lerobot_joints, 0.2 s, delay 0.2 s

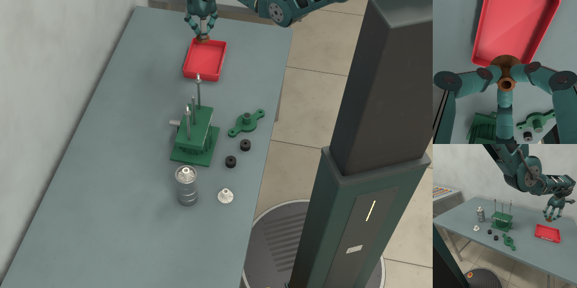R joints -24 34 51 23 -51 143, 560 253 158, 0 0 -100, -61 -79 0, 14, tips 0 -13 152, 13 8 151, -15 8 151. Torso joints 832. Base. Camera -780 574 1363, 59 -16 -79, -26 -96 0
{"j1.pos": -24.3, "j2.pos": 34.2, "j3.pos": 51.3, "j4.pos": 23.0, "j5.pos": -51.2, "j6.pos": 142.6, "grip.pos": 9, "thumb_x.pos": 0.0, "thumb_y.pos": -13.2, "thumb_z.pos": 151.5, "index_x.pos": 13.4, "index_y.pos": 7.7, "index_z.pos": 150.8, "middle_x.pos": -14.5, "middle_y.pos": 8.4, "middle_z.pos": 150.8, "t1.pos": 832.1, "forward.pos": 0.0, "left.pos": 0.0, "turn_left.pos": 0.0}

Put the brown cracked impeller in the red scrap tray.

{"j1.pos": -24.2, "j2.pos": 34.2, "j3.pos": 50.7, "j4.pos": 23.3, "j5.pos": -50.7, "j6.pos": 142.2, "grip.pos": 0, "thumb_x.pos": 0.0, "thumb_y.pos": -5.2, "thumb_z.pos": 147.5, "index_x.pos": 3.4, "index_y.pos": -0.3, "index_z.pos": 144.8, "middle_x.pos": -4.5, "middle_y.pos": -0.6, "middle_z.pos": 144.7, "t1.pos": 795.2, "forward.pos": 0.0, "left.pos": 0.0, "turn_left.pos": 0.0}
